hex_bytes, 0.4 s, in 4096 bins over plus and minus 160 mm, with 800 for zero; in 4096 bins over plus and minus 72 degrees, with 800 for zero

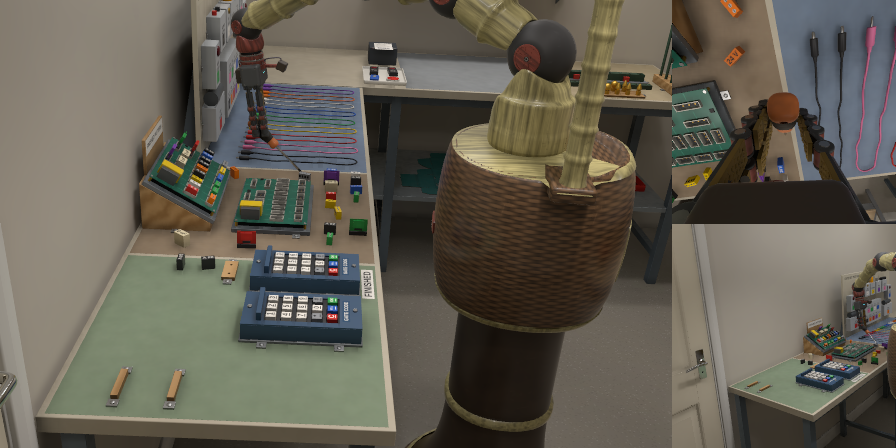R -170 674 1933, 14 99 -2, 14 0 99, 32. Base. Camera 797, 2 44 90, 100 -5 0

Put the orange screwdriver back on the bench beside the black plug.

9D97F9A807FD8B07FDCEB800800800
